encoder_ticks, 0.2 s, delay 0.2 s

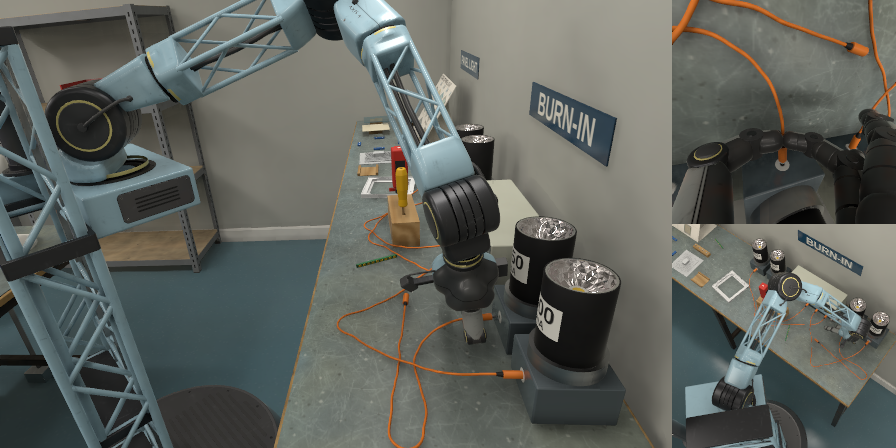R joints 33 67 -49 99 -96 -66 12, 422 -592 40, 35 13 -93, 65 68 34, 0, tips 0 -13 158, 30 102 173, 0 8 161, -30 102 173. Torso joints 575. Base. Camera -148 -926 547, 58 69 -43, 74 -67 -8
2425,2805,1491,3174,954,1301,2184,0,0,-13,158,30,102,173,0,8,161,-30,102,173,575,0,0,2048

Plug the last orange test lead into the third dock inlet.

2425,2810,1493,3163,956,1303,2191,0,0,-9,156,30,102,173,0,2,157,-30,103,172,575,0,0,2048
